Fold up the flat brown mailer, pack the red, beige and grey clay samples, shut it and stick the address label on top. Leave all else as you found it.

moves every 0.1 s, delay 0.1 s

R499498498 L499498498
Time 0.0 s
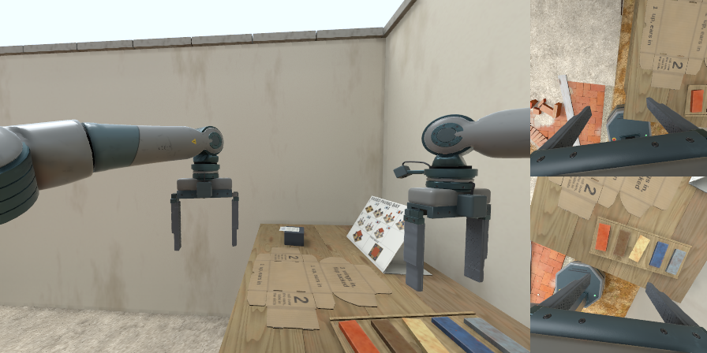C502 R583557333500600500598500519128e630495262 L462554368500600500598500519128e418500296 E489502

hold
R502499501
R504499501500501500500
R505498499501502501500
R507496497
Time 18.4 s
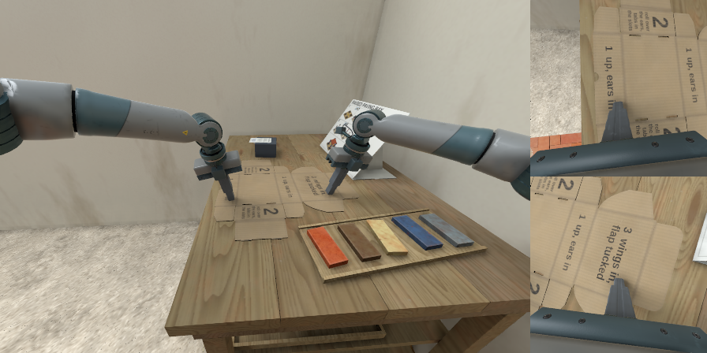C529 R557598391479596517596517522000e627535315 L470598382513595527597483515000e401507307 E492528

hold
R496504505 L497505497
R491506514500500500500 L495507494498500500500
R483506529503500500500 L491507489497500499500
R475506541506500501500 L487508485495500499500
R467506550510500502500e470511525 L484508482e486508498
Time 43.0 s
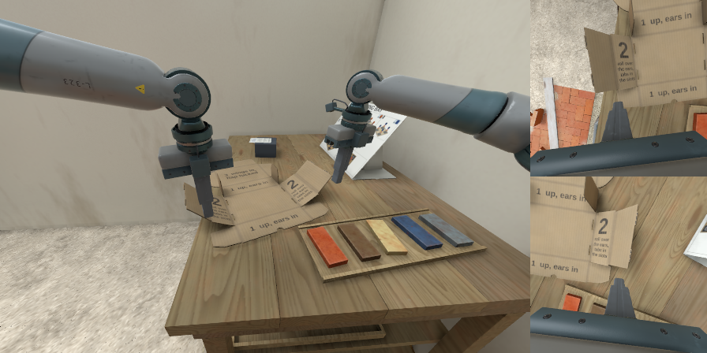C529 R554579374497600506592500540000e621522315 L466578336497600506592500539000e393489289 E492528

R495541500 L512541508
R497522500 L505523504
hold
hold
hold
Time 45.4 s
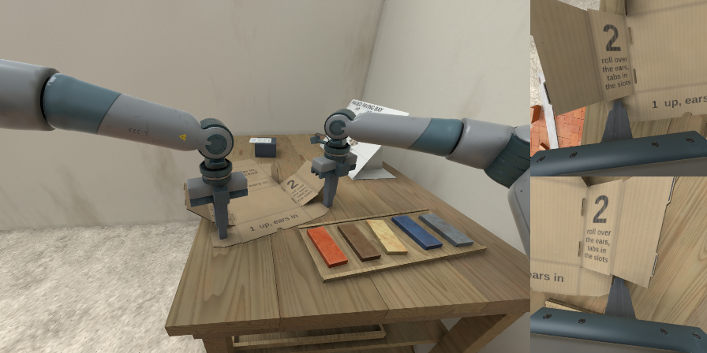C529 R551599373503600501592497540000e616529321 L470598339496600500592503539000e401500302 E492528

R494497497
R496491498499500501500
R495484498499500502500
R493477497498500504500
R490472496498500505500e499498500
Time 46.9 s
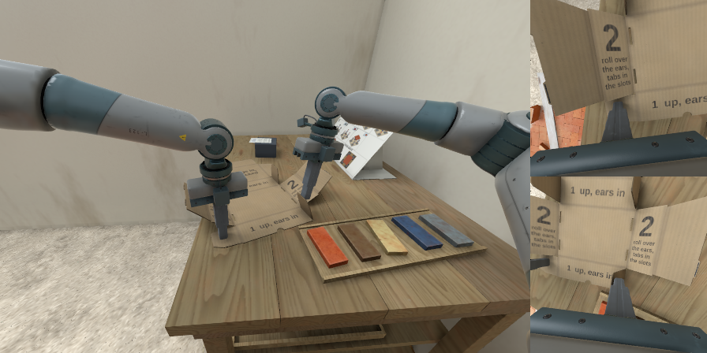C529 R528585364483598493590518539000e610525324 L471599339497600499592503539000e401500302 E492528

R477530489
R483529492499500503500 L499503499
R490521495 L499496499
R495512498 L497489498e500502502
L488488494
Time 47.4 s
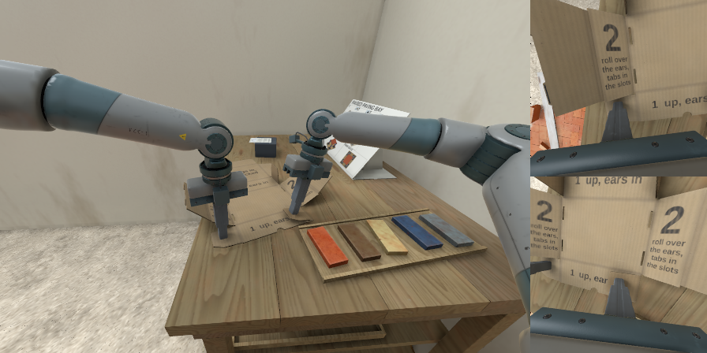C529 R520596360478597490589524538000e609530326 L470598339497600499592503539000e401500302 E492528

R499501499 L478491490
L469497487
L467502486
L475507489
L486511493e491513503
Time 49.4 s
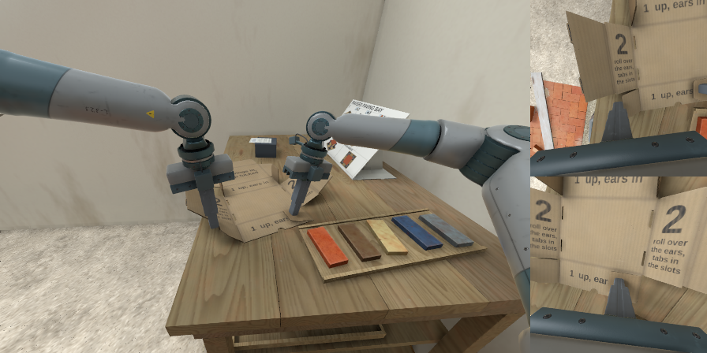C529 R521597361478597491589523538000e610531326 L468586338505600502592494539000e392496295 E492528

L542492518504500491500e518511519
L540502517504500491500e518514520
L538512516504500492500
L533521514504500492500
L529528512503500493500
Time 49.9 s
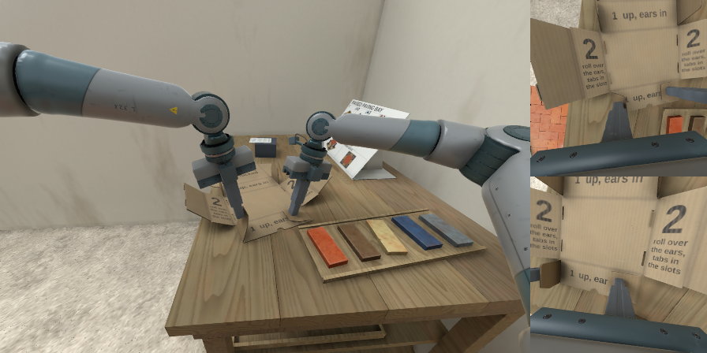C529 R520597360478597491589524538000e610531326 L484586345516598507591482539000e399497299 E492528

L521530509502500494500
L515529506
L509521504501500498500
L504512502
hold
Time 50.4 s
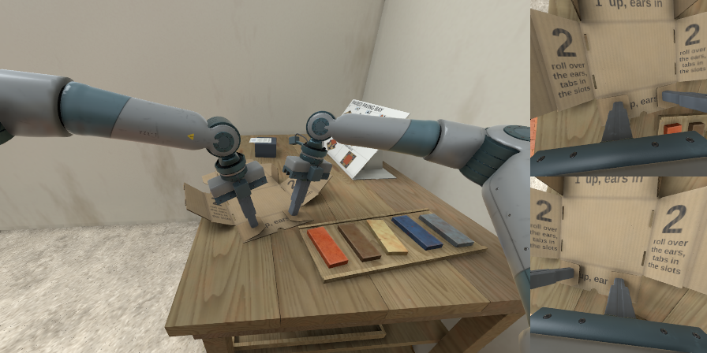C529 R520597360478597491589524538000e610531326 L491597348522597509589476538000e402504305 E492528

R499497500 L499499500
R499479503498502501500 L495480498500500501500e499498498
R498459507497504502500 L489458494499500502500e495488490
R493448513495510504500 L482441486497500505500e495478484
R486451517493515505500 L479439474494500508500
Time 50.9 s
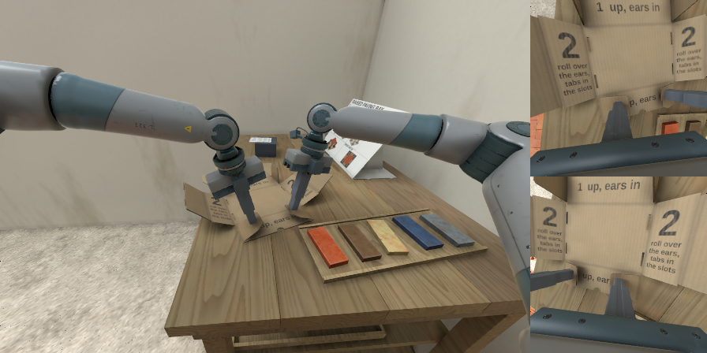C529 R520590361477597489590526535000e609529325 L490590347521597509590477538000e402502303 E492528

R478468519491520504500 L487459457489501511500
R473485519490521503500 L497485445485501513500e522490502
R469499517490522502500 L503518449486501512500e525504513
R468508515490523502500 L503539463489501509500e521516520
R466513513491523501500 L501537479
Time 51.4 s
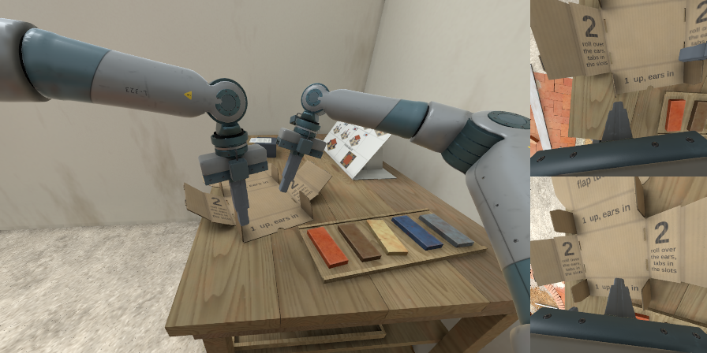C529 R511581369468594485594533507000e601526329 L486582331507600495592496539000e405493299 E492528

R466516512491523501500e477514514 L500523490
R465517511491523501500e476515514
R467515511491522501500e477515513
R476511508493516501500
hold
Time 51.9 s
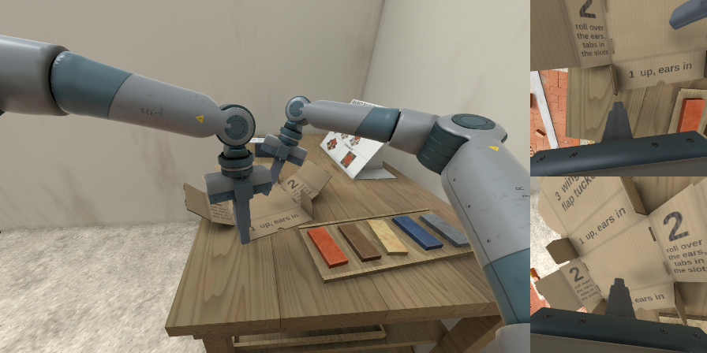C529 R498588374463591483591532474000e592528333 L487590327504599490592500539000e408496302 E492528

hold
hold
hold
R499509500
R499519500 L499498501
R499529500 L496498507
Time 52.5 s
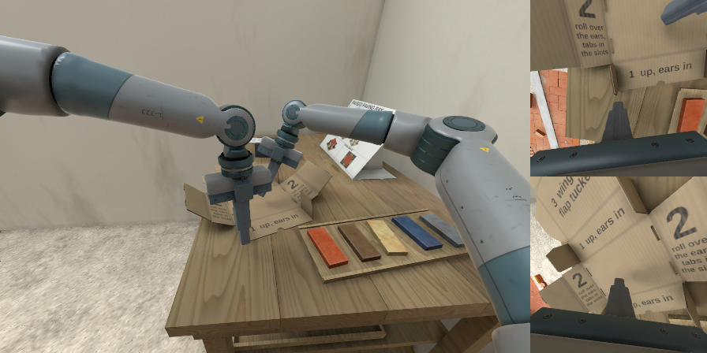C529 R496590375461590483589532468000e589529334 L487590327504599490592500539000e408496302 E492528

R499531500 L493497514
R500523499 L491492517
R499512499 L491486518
L491481519
L490479523
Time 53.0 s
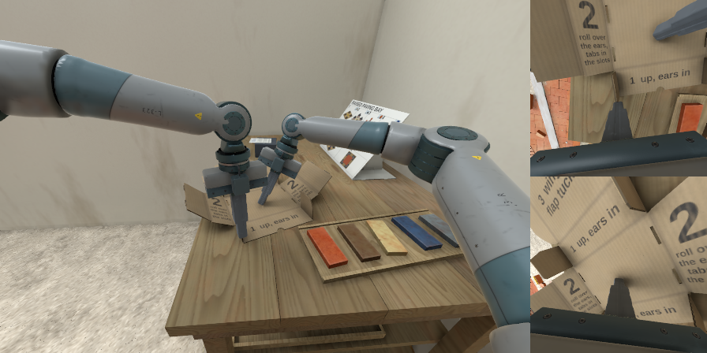C529 R496598375460590483589533468000e590534336 L485588332504599490592500539000e407497303 E492528

L488479527
L486482530e500509505
L485487532e501510507
L485491534e502513509
L485497534e502516511
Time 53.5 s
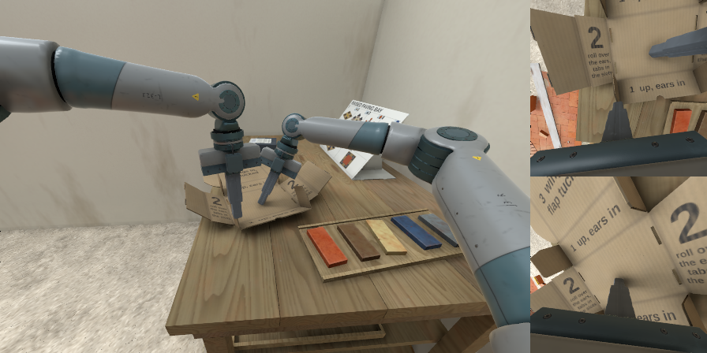C529 R495598376460590484589534468000e590534336 L481581341505599489592500539000e406498304 E492528

L485502534e502519513
L486507531e502520513
L487511528e502521514
L489511524
L490511521
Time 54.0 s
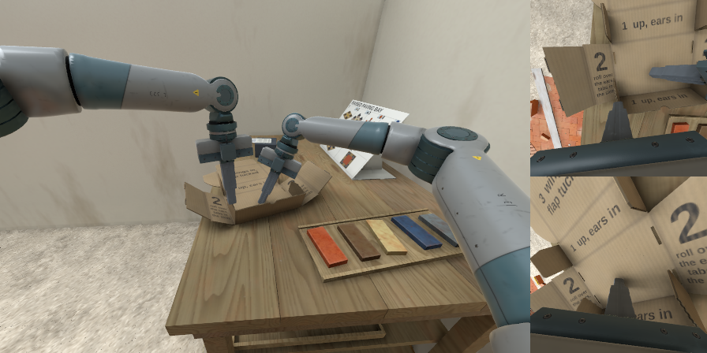C529 R495598376460590484589534468000e590534336 L476580354504599490592500539000e408501306 E492528

L493508515
L496502508501500500500
L498488502504500502500
R500509497 L499474500508500503500
R502509492 L496467511514500506500
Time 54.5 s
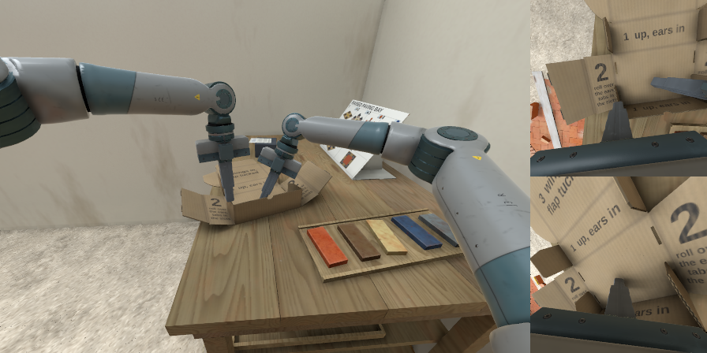C529 R496598375460590484589533468000e590534336 L473582359504600491592500539000e408503307 E492528

R505509485e509509499 L489471527519500508500e506481490
R508509479 L482480544522500509500e508488495
R510509475 L477488556523500510500e508495499
R510509474 L473494564524500510500e507503504
R510509474 L470499569523500510500e507509509
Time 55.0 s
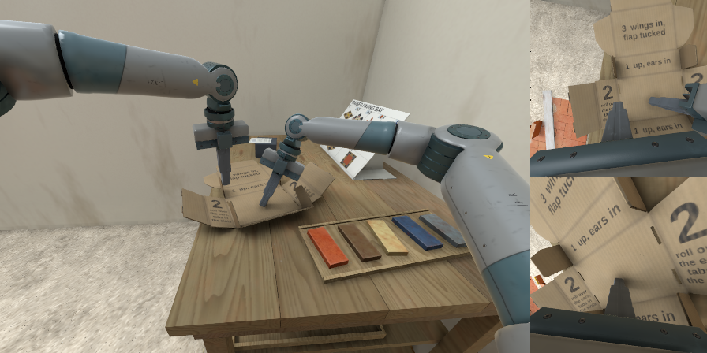C529 R497598372460590485588534468000e595532334 L469573369494599515592500539000e410495302 E492528

R510509473 L470506569518500508500e506519515
R510509475 L471513565513500505500e506528521
L479512547
R503509490
L495502511
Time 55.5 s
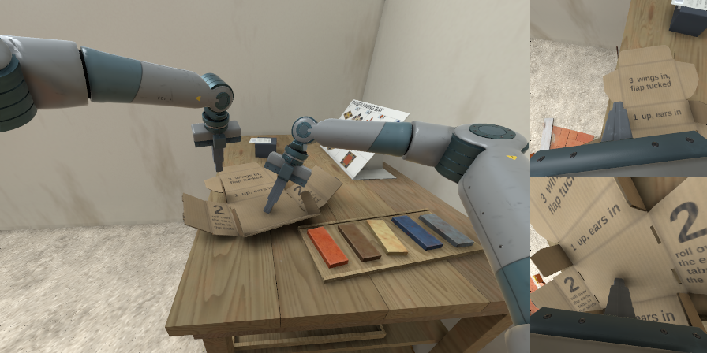C529 R501597364460590485588534469000e601531331 L458575394485592536592500539000e413499306 E492528

hold
hold
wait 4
L501499500
hold
hold
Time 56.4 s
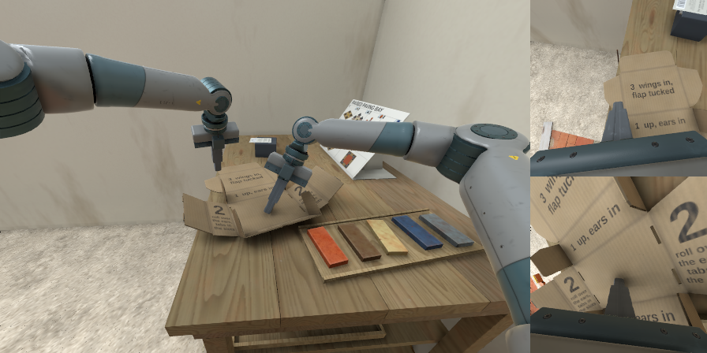C529 R501597364460590485589534469000e601531331 L457576397485591537592500539000e413500307 E492528

R500509496 L501511499
L502523499500501500500
L502533499500502500500
L503534498
L504525493500502500500
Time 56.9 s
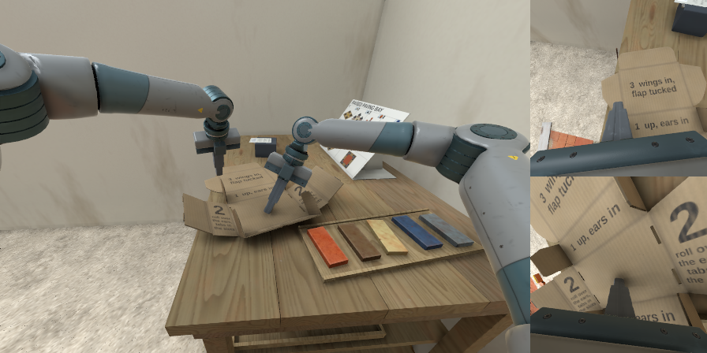C529 R501597364460590485589534468000e601531331 L458582397485591538592500538000e413502308 E492528

L506513487
L507499483498501499500
L507488482495500498500
L507482480492500497500
L509479477489500496500
